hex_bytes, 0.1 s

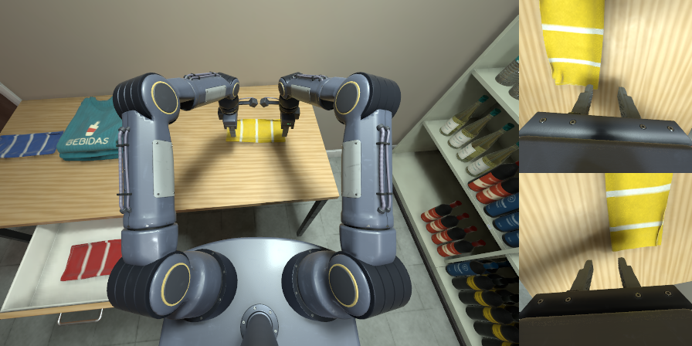R 103 669 588, 0 100 8, 0 -8 100, 42. L -107 669 587, 0 100 8, 0 8 -100, 41. Base. Head 0 60. Camera 1592, 0 87 49, 100 0 0

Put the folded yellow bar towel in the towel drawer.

81382282C8008008009E17F47DE82C8008008009FB800800800800800
